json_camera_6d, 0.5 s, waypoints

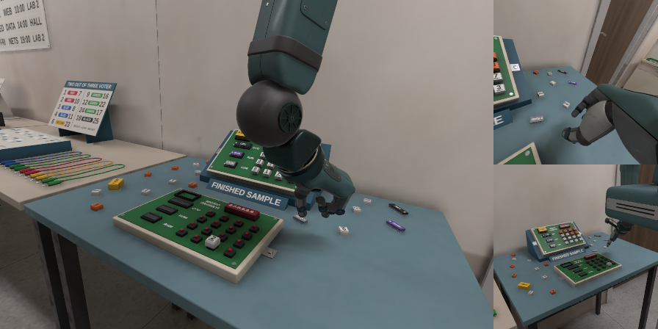R 125 86 442, -7 72 69, 100 5 5, 15, tips 15 26 125, 15 68 126, 7 43 75. Base. Camera 272, 5 -96 -29
{"arm": {"position": [0.125, 0.086, 0.442], "rotation": [-0.006, -0.691, 0.723, 0.997, 0.047, 0.053], "gripper": 0.015, "thumb": [0.015, 0.026, 0.125], "index": [0.015, 0.068, 0.126], "middle": [0.007, 0.043, 0.075]}, "base": [0.000, 0.000, 0.000]}

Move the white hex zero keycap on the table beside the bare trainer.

{"arm": {"position": [0.201, 0.108, 0.473], "rotation": [0.117, -0.773, 0.624, 0.993, 0.081, -0.086], "gripper": 0.015, "thumb": [0.015, 0.026, 0.125], "index": [0.016, 0.068, 0.126], "middle": [0.007, 0.043, 0.075]}, "base": [0.000, 0.000, 0.000]}
